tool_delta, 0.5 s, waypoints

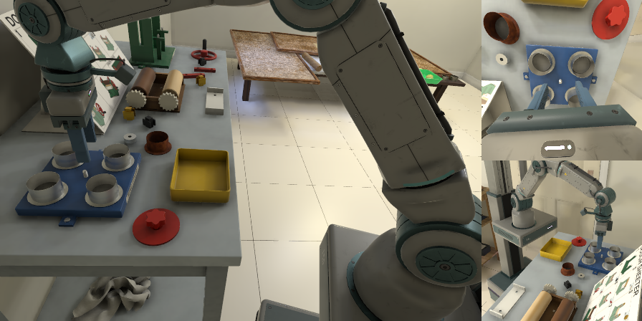R -251 338 439, -1 100 -1, 22 0 -98, 54. Base. Camera 438, 7 61 79, 99 -11 0

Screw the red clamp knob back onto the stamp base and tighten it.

R613617513500501441500 B500500500
